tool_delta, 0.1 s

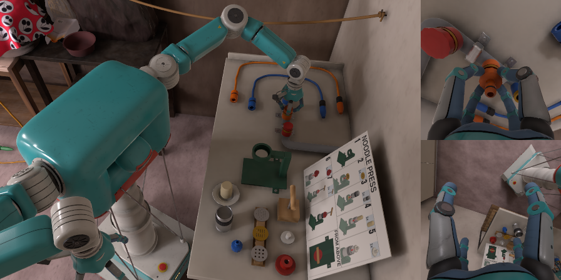R -226 771 267, 0 100 0, 52 0 85, 126, tips 0 -73 123, 72 0 123, 0 72 123, -72 0 123. L 328 1054 1013, 1 100 -1, -97 1 24, 32, tips 0 23 123, 23 0 123, 0 -23 123, -22 0 123. Base. Camera 1147, 1 78 63, 100 -1 0

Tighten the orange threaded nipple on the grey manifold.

R500500500500500500500m500500500 L500500499500500498486t500493498i489500496m500511495r511500495
